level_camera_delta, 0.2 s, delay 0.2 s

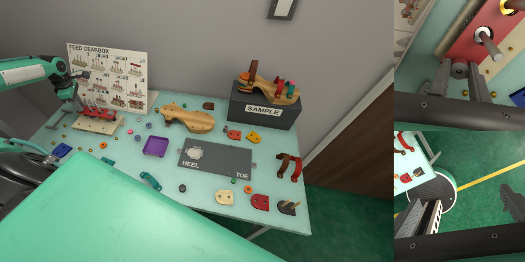R 569 138 129, 0 100 0, 89 0 -46, 110. L -537 582 597, 0 100 0, 25 0 -97, 24. Base. Head 27 52. Camera 660, 0 79 61, 100 0 0

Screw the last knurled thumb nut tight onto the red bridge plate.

R500500500 L498500499500603500490 B500500500 E500500
